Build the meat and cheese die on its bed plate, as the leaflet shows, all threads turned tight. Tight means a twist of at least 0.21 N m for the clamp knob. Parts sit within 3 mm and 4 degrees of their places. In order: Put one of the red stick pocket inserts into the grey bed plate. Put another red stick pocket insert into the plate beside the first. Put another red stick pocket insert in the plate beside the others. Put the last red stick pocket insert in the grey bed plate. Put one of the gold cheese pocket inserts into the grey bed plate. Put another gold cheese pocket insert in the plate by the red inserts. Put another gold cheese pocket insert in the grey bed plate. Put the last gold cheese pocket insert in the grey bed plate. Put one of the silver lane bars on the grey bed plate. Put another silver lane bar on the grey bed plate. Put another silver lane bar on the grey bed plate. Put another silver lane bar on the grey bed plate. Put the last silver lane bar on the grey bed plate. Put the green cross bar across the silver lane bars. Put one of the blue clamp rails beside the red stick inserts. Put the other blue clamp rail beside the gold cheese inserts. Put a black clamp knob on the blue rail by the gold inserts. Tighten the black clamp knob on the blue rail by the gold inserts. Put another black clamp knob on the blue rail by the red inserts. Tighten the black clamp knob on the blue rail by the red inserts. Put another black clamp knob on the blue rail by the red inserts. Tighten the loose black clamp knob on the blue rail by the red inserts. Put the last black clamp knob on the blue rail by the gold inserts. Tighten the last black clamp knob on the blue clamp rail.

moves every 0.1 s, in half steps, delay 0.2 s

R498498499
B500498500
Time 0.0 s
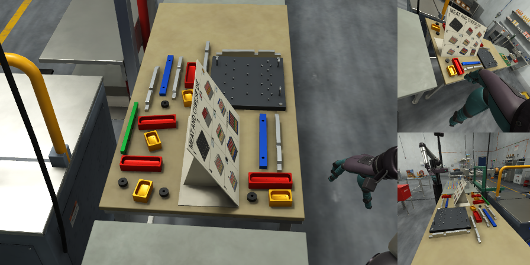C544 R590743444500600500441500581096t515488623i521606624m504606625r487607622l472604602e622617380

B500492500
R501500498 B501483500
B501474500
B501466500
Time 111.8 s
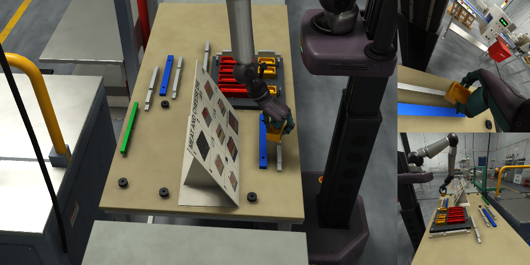C544 R556772536500600499593500462040t515520624i524575625m507575625r490542556l478542551e521641580

R505498579502452501500e509484487
R505498579502450501500
R505498579502450501500
R504498581501450498500
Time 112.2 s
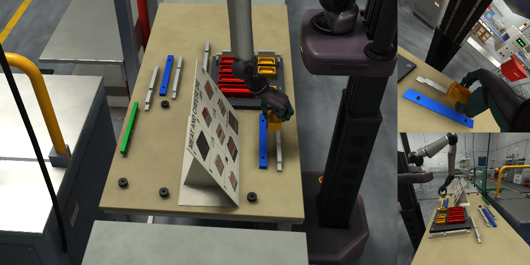C544 R556772549500600499600500490040t515520624i524575625m507575625r490542556l478542551e522639580

R504498581501450498500
R504498581501450498500
R505498579502452501500
R505498579502452501500e504494498
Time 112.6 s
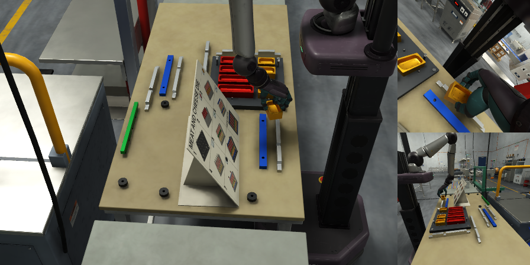C544 R557772563500600499598500520040t515520624i524575625m507575625r490542556l478542551e523637579

R505498579502452501500e503496500
R505498579500450500500e503496500
R504498581500450500500e502498501
R505498579500450500500e501498498
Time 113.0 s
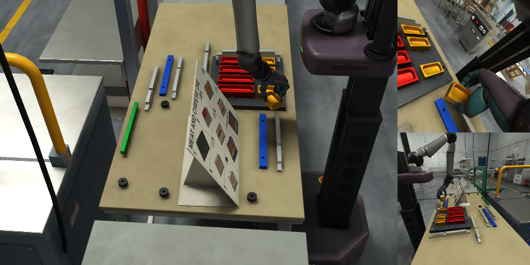C544 R557772576500600500588500547040t515520624i524575625m507575625r490542556l478542551e524635579

R505498579500452500500e502498489
R505498579502452501500e503500473
R505498579502450501500e502502459
R505498579502450501500e501508448
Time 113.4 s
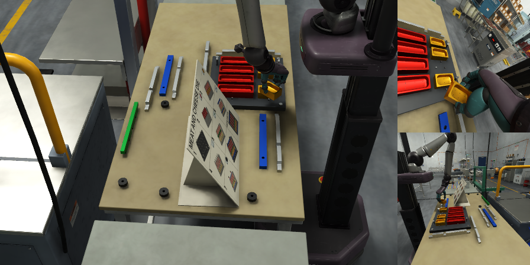C544 R558772590500600499571500571040t515520624i524575625m507575625r490542556l478542551e524635578

R505498579502450501500
R505498579502452501500
R505498579501452498500e490534460
R505498579501452498500e482534508
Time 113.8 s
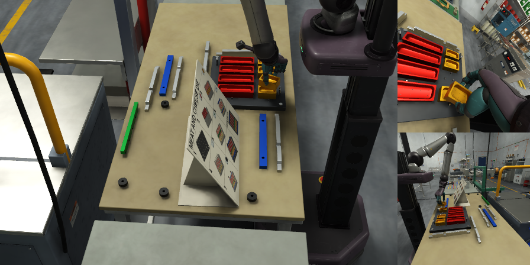C544 R558772603500600500547501588040t515520624i524575625m507575625r490542556l478542551e524636571

R506506575500454500500
R504518565499458502500
R503536545499470502500
R500550527499480502500
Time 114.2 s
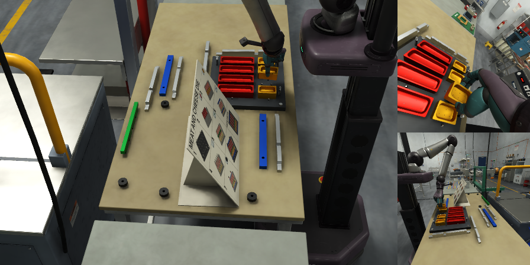C544 R559772616501600500521500598040t515520624i524575625m507575625r490542556l478542551e522641569

R502556513
R503552505
R503534503
hold
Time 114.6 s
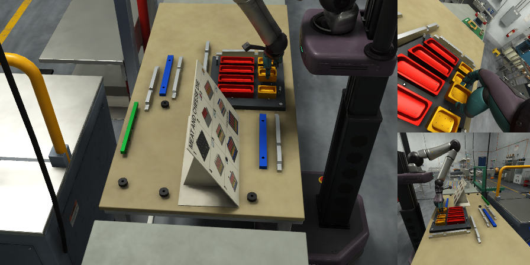C544 R558781621500600499510501600040t515520624i524575625m507575625r490542556l478542551e517652580

hold
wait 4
R503498503
hold
hold
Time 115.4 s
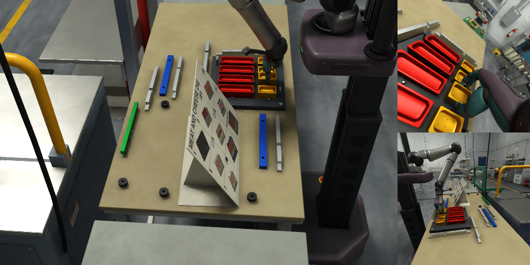C544 R559784621500600499510501600040t515520624i524575625m507575625r490542556l478542551e515658581

hold
R502500501
R501502498501500498500
R500506494
R500508494
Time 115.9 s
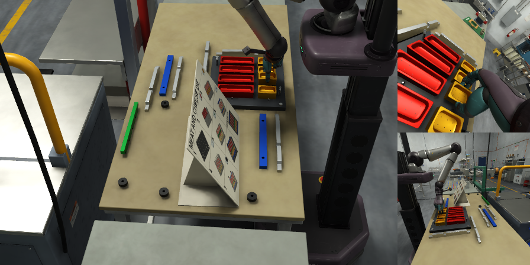C544 R559784621500600499510501600040t515520624i524575625m507575625r490542556l478542551e515658581

R500512497
R500512500
R502512501
R502512501
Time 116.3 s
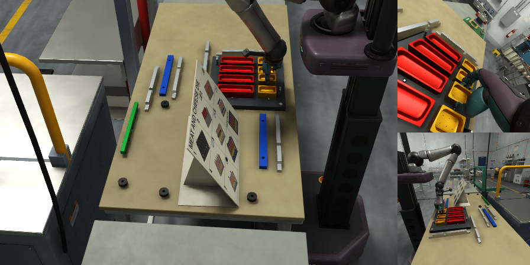C544 R558786620501600500510500600040t515520624i524575625m507575625r490542556l478542551e515659579

R502510501
R502498501
hold
hold
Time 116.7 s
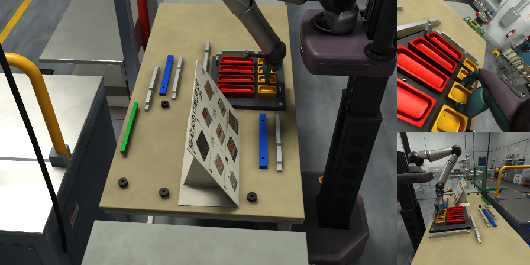C544 R558787620501600501510499600040t515519624i524574625m507574625r490542556l478542551e515662579

hold
R503498500
hold
Rt502523495i498488498m499489498r500501500
Rt501509498i499495499m500496499
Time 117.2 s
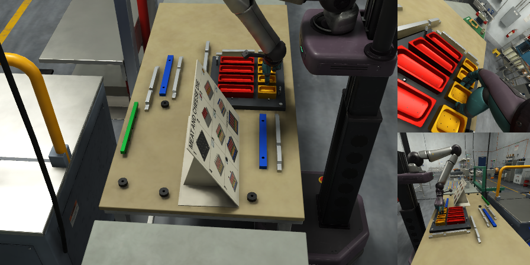C544 R558787621501600500510500600040t515519624i524574625m507575625r490542556l478542551e515661579

Rt500499500i500501500m500501500r500499500
Rt500497500i501503500m500503500r500499500
hold
Rt500499500i500502500
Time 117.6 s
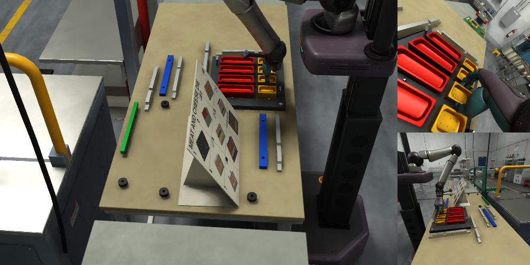C544 R558787620501600500510500600042t515518624i524575625m506575625r490543556l478542551e515661579

R502498501i500501500m500502500
R502480501t500499500i499500500
R502458501i500499500m500502500
R503444500t500499500m500499500r500500502l500499501
